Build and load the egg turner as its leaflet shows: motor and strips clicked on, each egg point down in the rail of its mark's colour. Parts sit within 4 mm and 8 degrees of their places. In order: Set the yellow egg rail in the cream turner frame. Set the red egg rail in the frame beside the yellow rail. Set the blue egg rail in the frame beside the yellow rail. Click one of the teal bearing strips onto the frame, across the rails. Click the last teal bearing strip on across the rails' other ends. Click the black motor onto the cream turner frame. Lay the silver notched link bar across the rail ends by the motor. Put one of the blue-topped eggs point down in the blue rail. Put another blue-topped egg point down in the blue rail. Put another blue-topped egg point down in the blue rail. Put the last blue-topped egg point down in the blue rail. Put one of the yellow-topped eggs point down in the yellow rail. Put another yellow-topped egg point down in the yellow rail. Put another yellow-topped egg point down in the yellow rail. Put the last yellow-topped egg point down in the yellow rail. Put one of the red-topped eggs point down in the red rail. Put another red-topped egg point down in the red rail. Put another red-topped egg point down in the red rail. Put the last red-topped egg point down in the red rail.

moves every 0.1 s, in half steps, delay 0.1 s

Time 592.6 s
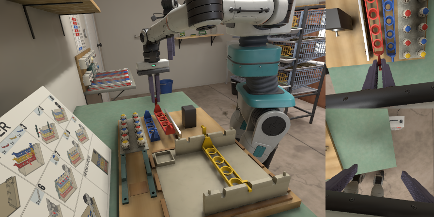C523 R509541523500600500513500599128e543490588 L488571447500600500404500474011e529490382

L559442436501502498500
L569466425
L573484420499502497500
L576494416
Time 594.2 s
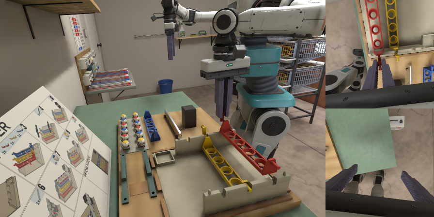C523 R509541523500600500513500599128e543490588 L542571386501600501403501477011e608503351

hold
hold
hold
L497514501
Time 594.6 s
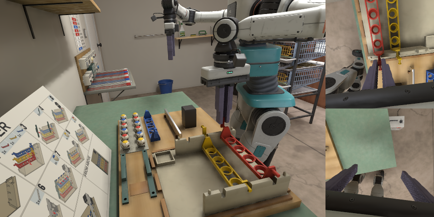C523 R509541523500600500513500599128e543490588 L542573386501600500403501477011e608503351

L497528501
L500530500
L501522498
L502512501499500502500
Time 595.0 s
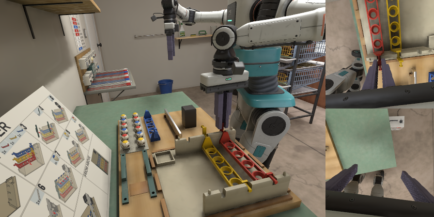C523 R509541523500600500513500599128e543490588 L542579386501600500403501477011e607502351

Le506510502
hold
hold
L500500500501500498511
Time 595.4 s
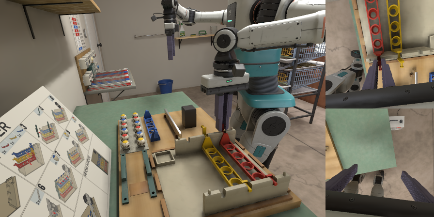C523 R509541523500600500513500599128e543490588 L542579386500600500403500477011e608503351

hold
hold
hold
hold
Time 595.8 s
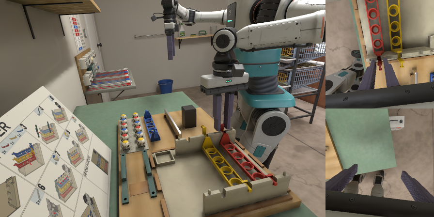C523 R509541523500600500513500599128e543490588 L542579386501600500403501477022e607503351

hold
L496478501
L482456502500500500506
L447458507
L412472509
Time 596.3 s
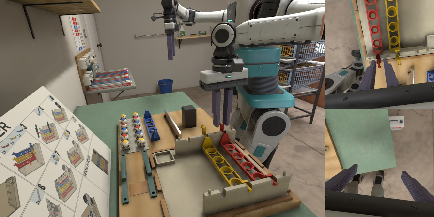C523 R509541523500600500513500599128e543490588 L539573387500600500403500477022e602502350

L392488511
L389500514
L389506514
L390508512
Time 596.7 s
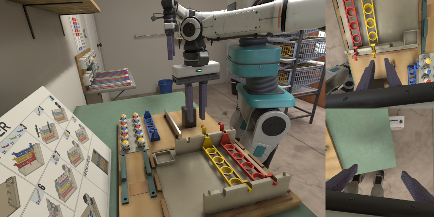C523 R509541523500600500513500599128e543490588 L516571389501600500403502477028e576496351

L390510512e405480530
L394512512e412480535
L417516507499500504500e432488531
L446518504e456496523
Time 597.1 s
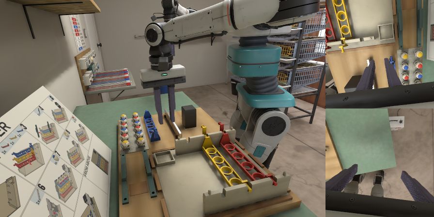C523 R509541523500600500513500599128e543490588 L491574393501600500403501477028e556492358

L474512501
L492504499
hold
hold
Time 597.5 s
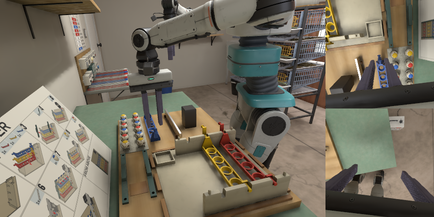C523 R509541523500600500513500599128e543490588 L488575393500600500403500477028e553492360

hold
L500516500
L500532500
L503538499
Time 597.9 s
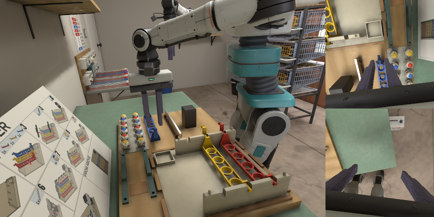C523 R509541523500600500513500599128e543490588 L488579393500600500403500477028e553493360

L500532500
L500518500
hold
hold
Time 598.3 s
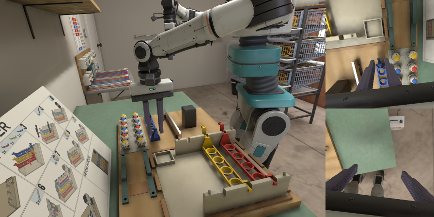C523 R509541523500600500513500599128e543490588 L488583393500600500403500477028e552494361

L500500500500500500472
hold
hold
hold
hold
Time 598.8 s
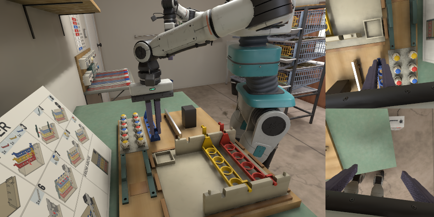C523 R509541523500600500513500599128e543490588 L488583393500600500403500477011e552494361

hold
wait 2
L501476498
L503452497500494500500
L513434494502472501500
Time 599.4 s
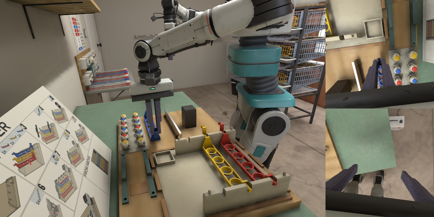C523 R509541523500600500513500599128e543490588 L488580392500600500403500477011e553493360

L522430491502448501500
L523446489500434500500
L523468489501428498500
L521482488501424498500
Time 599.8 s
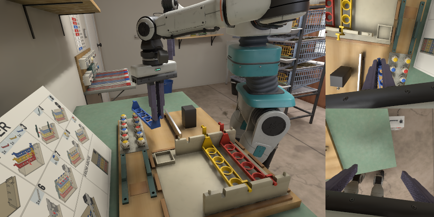C523 R509541523500600500513500599128e543490588 L493566390499600500424500435011e560492356

L520486490501422498500
L519490490500424500500
L518494491500424500500
L518494491500424500500
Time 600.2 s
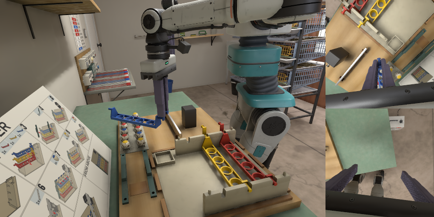C523 R509541523500600500513500599128e543490588 L496564388500600500466500406011e564493355

L516494491500424500500
L516494491500424500500
L518494491502424501500
L519494490502424501500
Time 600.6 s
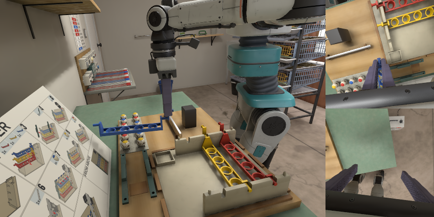C523 R509541523500600500513500599128e543490588 L500563386500600500523500403011e569494353

L518494491501424498500
L516492491501422498500
L518494491500422500500
L519496490500424500500
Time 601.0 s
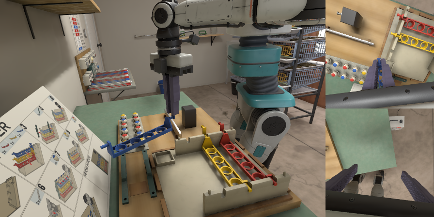C523 R509541523500600500513500599128e543490588 L504561384500600501574500432011e573495352

L519496490500424500500
L520500490500424500500
L523508489500424500500
L524528487501428498500
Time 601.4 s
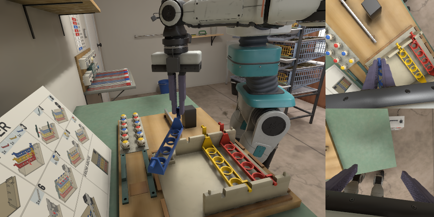C523 R509541523500600500513500599128e543490588 L508561382499600500599501484011e578496351

L524546487501438498500e525512496
L516554491500462500500e518510498
L508548496497484501500e506506500
L502528501
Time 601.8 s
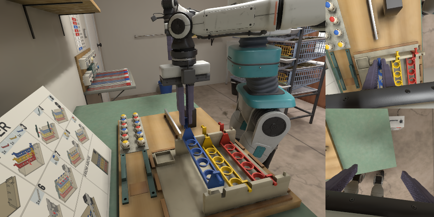C523 R509541523500600500513500599128e543490588 L513572379500600500597500522011e582497350

L500508500500500500500
hold
hold
L500514500
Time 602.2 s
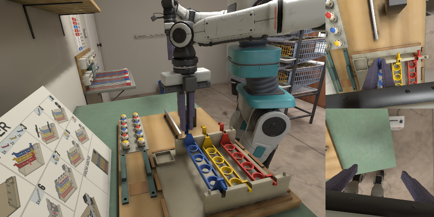C523 R509541523500600500513500599128e543490588 L513573379500600500597500522011e582497350

L500528500
L500528500
L500520500
L500512500
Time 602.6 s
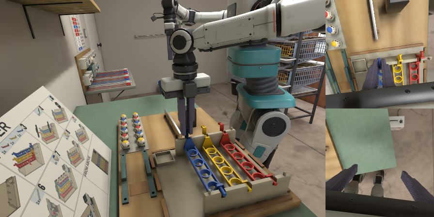C523 R509541523500600500513500599128e543490588 L513578379500600500597500522011e581498350

hold
hold
L500500500500500500511
hold
hold
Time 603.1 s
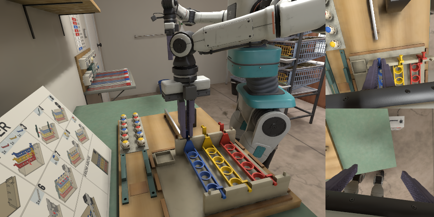C523 R509541523500600500513500599128e543490588 L513579379500600500597500522011e581498350

hold
hold
hold
L499480497
L492460493500500500506
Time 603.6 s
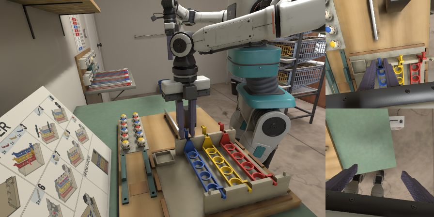C523 R509541523500600500513500599128e543490588 L513579379500600500597500522022e581497350

L464462477
L434478458
L419500448501502498500
L416518445
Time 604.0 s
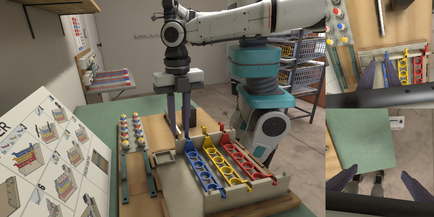C523 R509541523500600500513500599128e543490588 L500572371501600501598499522028e572497352

L417530446
L425536448
L444536461497502503500
L466532475
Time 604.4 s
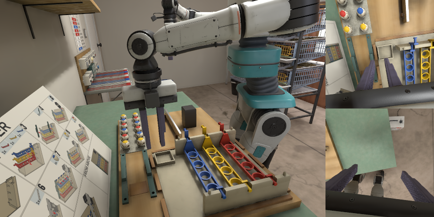C523 R509541523500600500513500599128e543490588 L486578362501600501598499521028e558498357

L485520488
hold
hold
hold
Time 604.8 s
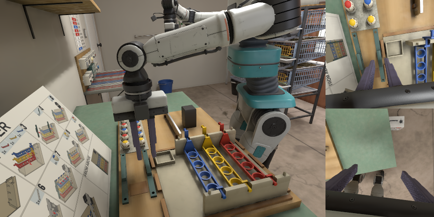C523 R509541523500600500513500599128e543490588 L483582360500600500598500521028e556499358

L500522500
L499542502e490506505
L499548502e487506506
L500540500
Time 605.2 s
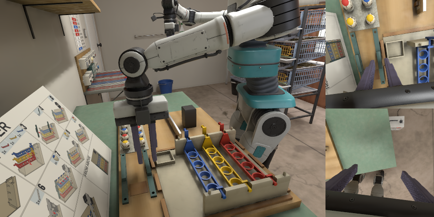C523 R509541523500600500513500599128e543491588 L483588360500600500598500521028e555500359

L500524500
hold
hold
L500500500500500500472
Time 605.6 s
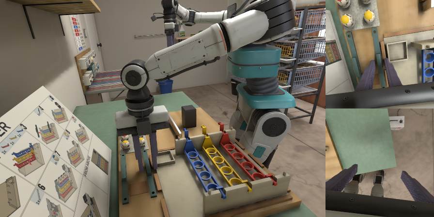C523 R509541523500600500513500599128e543491588 L483592360500600500598500521028e554501359

hold
hold
hold
hold
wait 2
